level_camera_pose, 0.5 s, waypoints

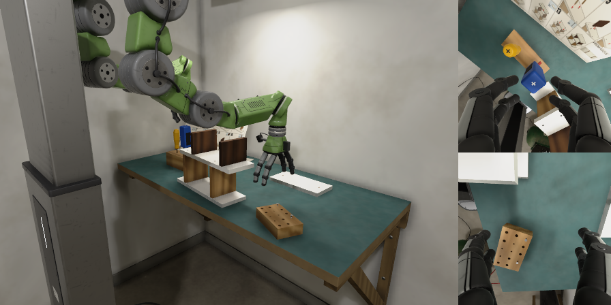R 164 371 980, 0 100 1, 74 0 68, 126, tips 19 -79 144, 18 79 144, -18 79 144, -18 -79 144. L -214 245 1420, 0 100 -1, 100 0 -1, 52, tips 18 34 147, 18 -34 147, -18 -34 147, -18 34 147. Base. Camera 503, 0 28 96, 100 0 0
R541593495500600501574500568126t500500500i500500500m500500500r500500500 L447561605500600499600500499052t500500500i500500500m500500500r500500500 B500500500

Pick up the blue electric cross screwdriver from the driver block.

R541593495500600500574500567126t500501500m500499500r500500501 L446563606500600501600500500052
